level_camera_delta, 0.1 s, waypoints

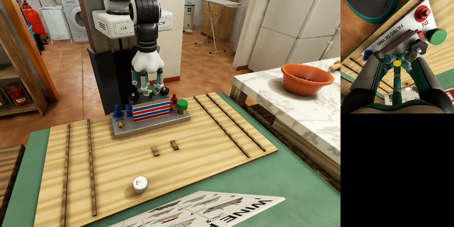R -66 334 538, 0 100 0, 38 0 -92, 15, tips 0 -16 146, 15 -5 147, 9 13 146, -9 13 147, -15 -5 147. Base. Camera 481, 2 63 78, 100 -3 0

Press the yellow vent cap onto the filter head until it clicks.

R500494500501500500485t500503498i495502497m497496497r504495497l505501497 B500500500
